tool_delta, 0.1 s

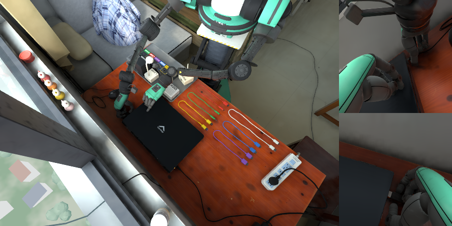R -263 882 385, 25 91 -32, -77 -1 -64, 11, tips 18 29 107, 17 66 108, 6 43 74, -10 40 66, -21 39 60. L -148 843 436, -32 90 -31, 64 44 63, 0, tips 14 -56 120, 24 -46 120, 4 -44 118, -13 -52 122, -28 -90 109. Base. Camera 878, -3 91 41, 100 3 0

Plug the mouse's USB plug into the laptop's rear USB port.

R492504500500500500501t499500500i500500500m500500500r500500499l500500500 L498506516498499500501t497511504i501497502m497493505r500500500l501499500 B500500500
